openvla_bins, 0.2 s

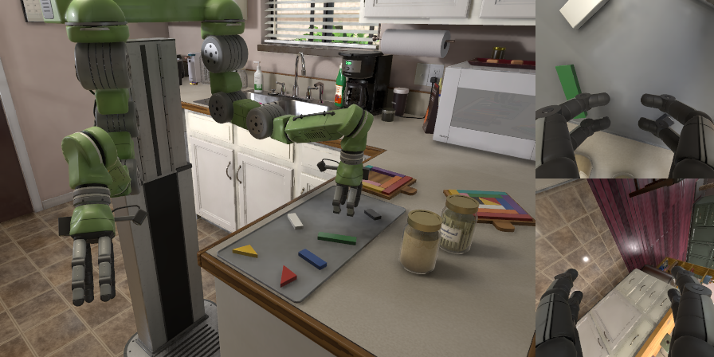R -286 193 621, 15 96 -23, 33 -27 -91, 126, tips 18 -74 147, 18 74 147, -18 74 147, -18 -74 147. L 222 89 1043, 1 91 41, 39 -38 84, 38, tips 18 27 131, 18 -26 131, -18 -27 131, -18 27 131. Base. Camera 1517, 0 -91 -41

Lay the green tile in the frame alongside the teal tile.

128 128 128 128 128 128 255 128 128 128 128 128 128 128 128 128 128 128 128 113 144 99 128 116 123 76 128 128 128 128 128 128 128 128 128 128 128 128 128 128 128
